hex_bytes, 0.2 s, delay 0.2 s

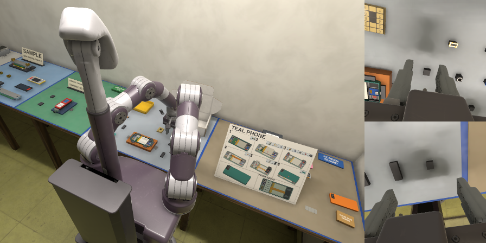R 66 942 757, 0 100 0, 92 0 -40, 94. L 5 943 945, -1 100 0, 92 1 -40, 37. Base. Camera 1008, 5 67 74, 100 -8 0

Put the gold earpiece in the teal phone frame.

80080080080080080000085187287680080080099C800800800
